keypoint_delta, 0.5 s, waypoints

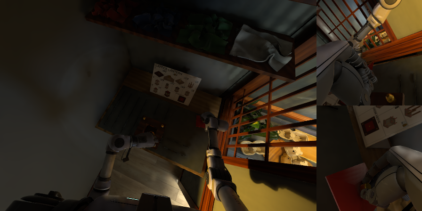R 381 908 218, 15 99 -7, -33 12 94, 8, tips 15 34 124, 21 58 126, 5 56 125, -12 41 57, -27 38 53. L -26 696 23, 35 94 -1, -93 34 -14, 0, tips 21 -44 80, 20 -47 125, 5 -44 74, -11 -40 66, -27 -37 60. Base. Camera 1023, 0 93 36, 100 0 0

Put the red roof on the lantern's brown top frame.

R478480513495500497496500480t504530486i499484493m500486492r500502498l500501498 L500500500496501499504498501t500500500i500499501m500500500r500500500l500500500 B500500500
